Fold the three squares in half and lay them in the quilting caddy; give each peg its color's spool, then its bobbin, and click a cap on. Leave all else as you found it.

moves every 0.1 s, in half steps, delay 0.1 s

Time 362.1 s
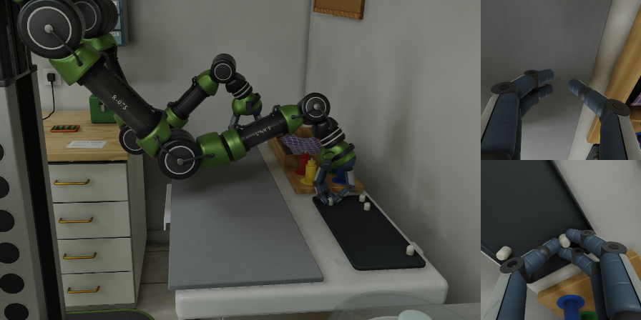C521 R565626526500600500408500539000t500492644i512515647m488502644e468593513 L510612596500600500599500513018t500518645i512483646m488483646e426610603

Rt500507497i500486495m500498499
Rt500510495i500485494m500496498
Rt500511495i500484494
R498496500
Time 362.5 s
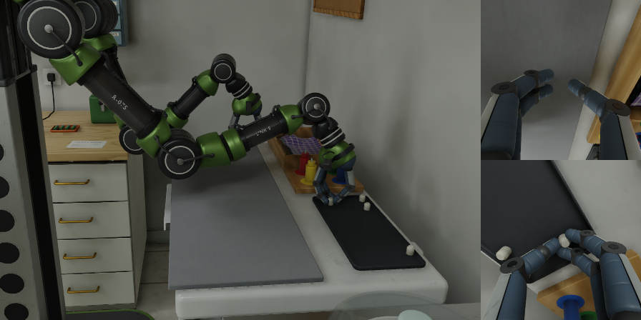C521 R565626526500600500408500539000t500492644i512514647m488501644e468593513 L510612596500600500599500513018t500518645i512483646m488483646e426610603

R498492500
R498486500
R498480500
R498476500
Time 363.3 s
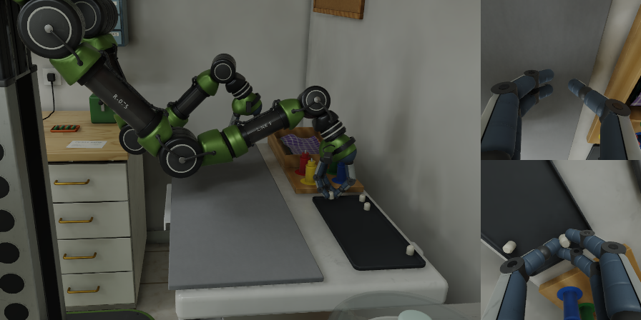C521 R565621526500600500408500539000t500492644i512514647m488500643e469592513 L510612596500600500599500513018t500518645i512483646m488483646e426610603

hold
hold
hold
R498486500
R498472500500500502500
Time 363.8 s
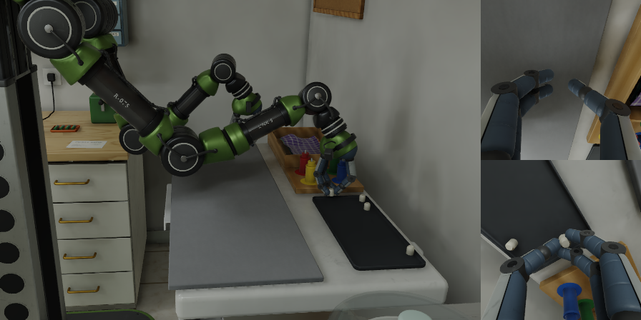C521 R565619526499600500408500539000t500492644i512514647m488500643e470592513 L510612596500600500599500513018t500518645i512483646m488483646e426611603

R498452504
R495440512500500504500
R493436528500500506500
R488438543t500509496
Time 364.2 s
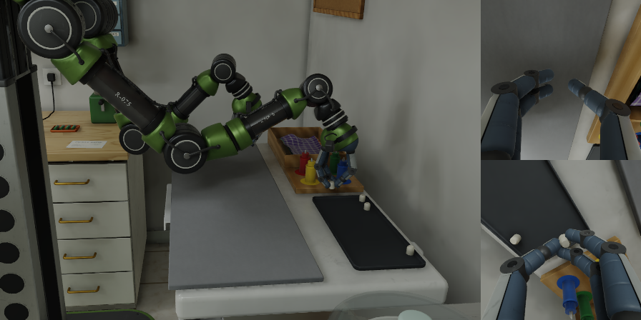C521 R565613526498600500408499539000t500492644i512514647m488500643e472590514 L510612596500600500599500513018t500518645i512483646m488483646e426610603

R482442567498500506500
R477448585498500506500
R477452597498500508500
R475456601500500508500
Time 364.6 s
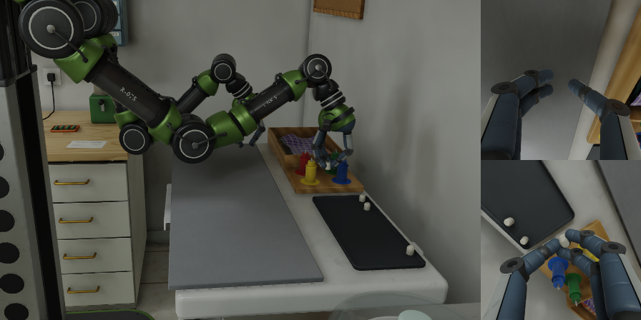C521 R563604536495600499408496539000t500492644i512514647m488500643e475585519 L510612596500600500599500513018t500518645i512483646m488483646e426611603

R475464601500500508500
R475472599500500506500i500482492
R475486597500500506500
R477496595500500506500
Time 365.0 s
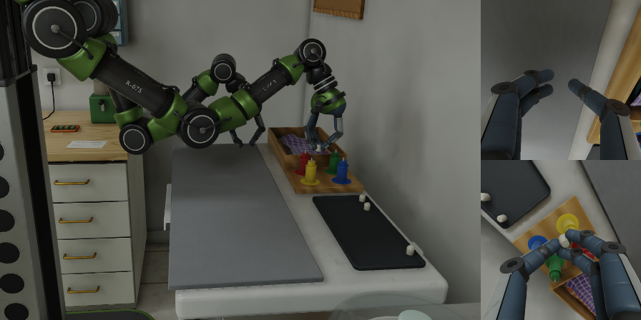C521 R558597555490600498408492539000t500492644i512514647m488500643e477577531 L510612596500600500599500513018t500518645i512483646m488483646e426611603

R477504585500500506500
R480510571
R485518549500500504500
R490526532
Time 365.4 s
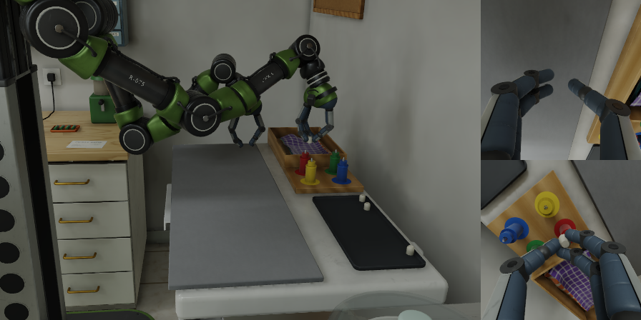C521 R555598568487599498409489539000t500492644i512514647m488500643e476574536 L510612597500600500599500513018t500518645i512483646m488483646e426611603

R495526518
R496522508
R498516500
R498510498
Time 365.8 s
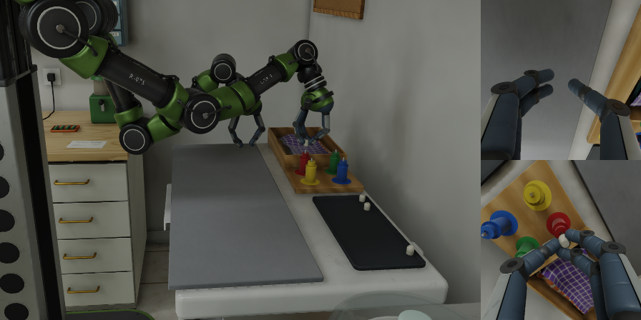C521 R554602572486599498409488539000t500492644i512514647m488500643e476574538 L510612596500600500599500513018t500518645i512483646m488483646e426611603

R498506498
hold
hold
hold
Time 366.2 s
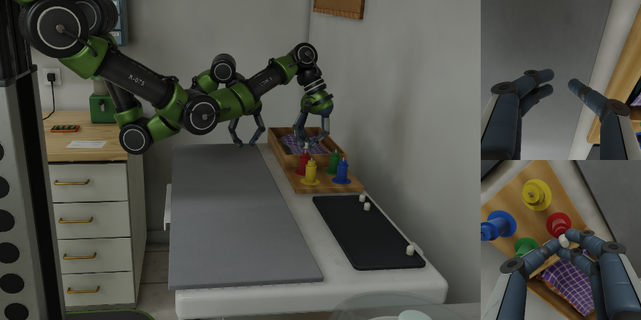C521 R554604572486599498409488539000t500492644i512514647m488500643e475574538 L510612596500600500599500513018t500518645i512483646m488483646e426611603

hold
Rt500508497
hold
R498498496
hold
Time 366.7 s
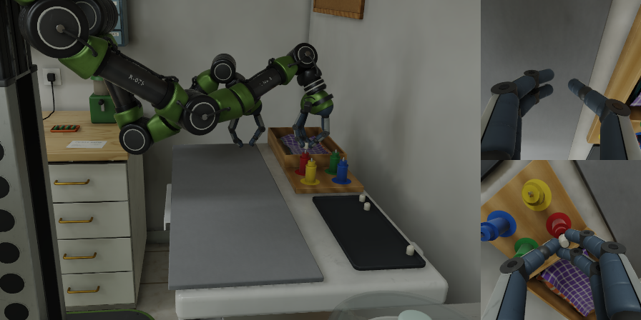C521 R554604572486599498409488539000t500491645i512513646m488500643e475574538 L510612596500600500599500513018t500518645i512483646m488483646e426611603

hold
hold
R496500500498500498500
R496500500496500496500
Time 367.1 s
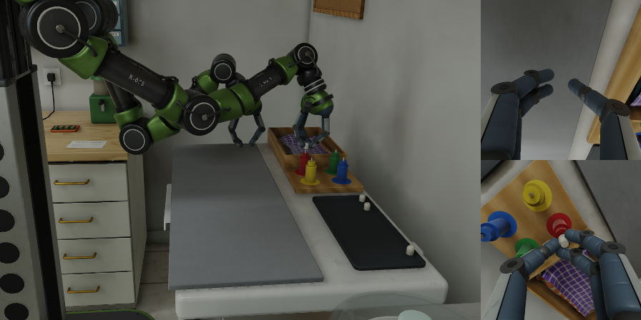C521 R554604572486599498409488539000t500491645i512513646m488500643e475574538 L510612596500600500599500513018t500518645i512483646m488483646e426611603

R496502500496500494500
R496504498
R496506498t500510496i500482491
R496506500
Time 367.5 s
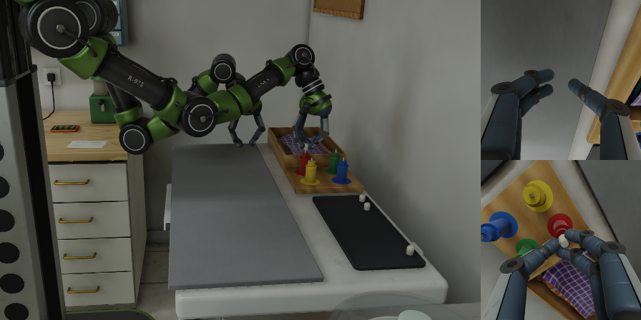C521 R554604572489599496409491540000t500491645i512513646m488500643e474576538 L510612597500600500599500513018t500518645i512483646m488483646e426611603

R498506500
R498506500
R498506498
R498506498
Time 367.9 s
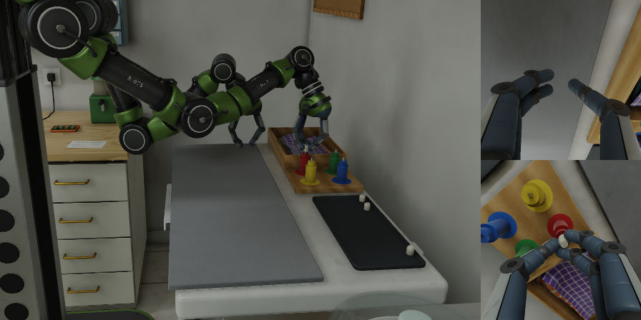C521 R554606572489599496409492540000t500491645i512513646m488499643e474576538 L510612596500600500599500513018t500518645i512483646m488483646e426611603

R498506498
R498506498
hold
hold
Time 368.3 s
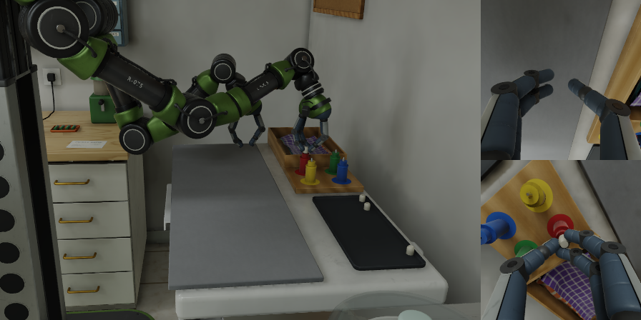C521 R554607572489599496409492540000t500491645i512513646m488499643e473577538 L510612597500600500599500513018t500518645i512483646m488483646e426611603

hold
R498502498
R498504498t500512495i500481491m500497499
R496506498t500514494i500480490m500496498
R496508498t500516492i500478489m500495497
